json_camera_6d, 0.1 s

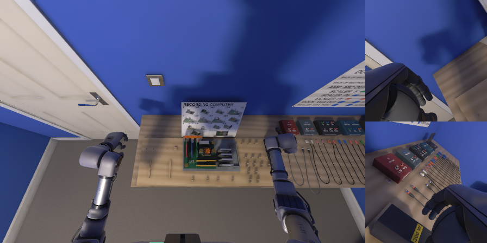R 642 166 812, 0 41 91, 100 0 0, 53, tips 15 13 124, 24 81 125, 5 81 125, -11 40 66, -27 37 59. L -330 122 691, 0 41 91, 3 91 -41, 21, tips 15 -29 125, 22 -65 125, 5 -64 125, -11 -40 66, -27 -37 59. Base. Head 0 66. Camera 926, 0 -41 -91
{"right": {"position": [0.642, 0.166, 0.812], "rotation": [0.003, -0.912, 0.410, 1.000, 0.003, -0.001], "gripper": 0.053, "thumb": [0.015, 0.013, 0.124], "index": [0.024, 0.081, 0.125], "middle": [0.005, 0.081, 0.125], "ring": [-0.011, 0.040, 0.066], "little": [-0.027, 0.037, 0.059]}, "left": {"position": [-0.330, 0.122, 0.691], "rotation": [1.000, -0.026, 0.013, 0.029, 0.912, -0.409], "gripper": 0.021, "thumb": [0.015, -0.029, 0.125], "index": [0.022, -0.065, 0.125], "middle": [0.005, -0.064, 0.125], "ring": [-0.011, -0.040, 0.066], "little": [-0.027, -0.037, 0.059]}, "base": [0.000, 0.000, 0.000], "head": [0.002, 1.148]}

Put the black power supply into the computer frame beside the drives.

{"right": {"position": [0.641, 0.175, 0.829], "rotation": [0.004, -0.908, 0.418, 1.000, 0.001, -0.009], "gripper": 0.054, "thumb": [0.015, 0.013, 0.124], "index": [0.024, 0.081, 0.125], "middle": [0.005, 0.081, 0.125], "ring": [-0.012, 0.041, 0.065], "little": [-0.027, 0.037, 0.059]}, "left": {"position": [-0.330, 0.122, 0.691], "rotation": [1.000, -0.026, 0.014, 0.029, 0.912, -0.409], "gripper": 0.021, "thumb": [0.015, -0.029, 0.125], "index": [0.022, -0.065, 0.125], "middle": [0.005, -0.065, 0.125], "ring": [-0.012, -0.040, 0.065], "little": [-0.027, -0.037, 0.059]}, "base": [0.000, 0.000, 0.000], "head": [0.002, 1.148]}
